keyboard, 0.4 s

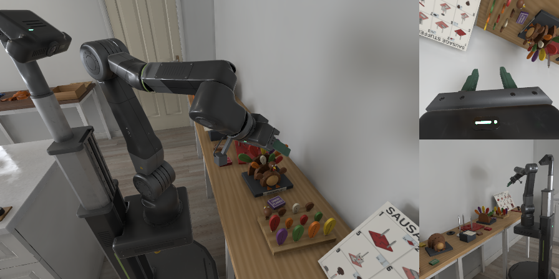R 155 313 434, 72 66 23, -52 29 80, 49. Base. Camera 744, -3 53 84, 100 5 0

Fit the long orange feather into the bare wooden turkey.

> d60 f58 w12 k23 q8 j13
